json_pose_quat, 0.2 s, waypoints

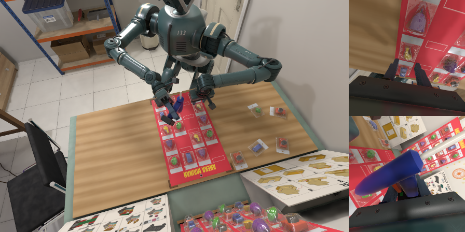R 521 262 999, 46 84 -29, 41 8 91, 43. L 334 285 901, -19 -17 -97, 71 -70 -1, 42. Base. Camera 845 486 1661, -42 -30 -86, -52 85 -5
{"right": {"position": [0.521, 0.262, 0.999], "rotation": [0.049, 0.322, 0.735, 0.595], "gripper": 0.043}, "left": {"position": [0.334, 0.285, 0.901], "rotation": [0.045, 0.915, 0.383, -0.120], "gripper": 0.042}, "base": [0.000, 0.000, 0.000]}

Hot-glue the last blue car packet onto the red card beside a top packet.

{"right": {"position": [0.520, 0.262, 0.999], "gripper": 0.041}, "left": {"position": [0.334, 0.285, 0.917], "rotation": [0.044, 0.915, 0.382, -0.121]}}
